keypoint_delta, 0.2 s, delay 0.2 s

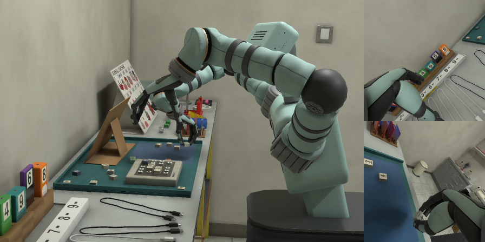R 30 540 2094, 0 100 0, 87 0 49, 17, tips 13 25 104, 17 54 105, 3 54 105. L -46 300 1354, 0 100 0, 100 0 -8, 81, tips 13 10 103, 18 -89 104, 3 -90 105. Base. Camera 616, 1 22 98, 100 -3 0

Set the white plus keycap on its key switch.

R471500439510500525489501476t501510497i500494498m500497498 L501499500500501500500501500 B500500500
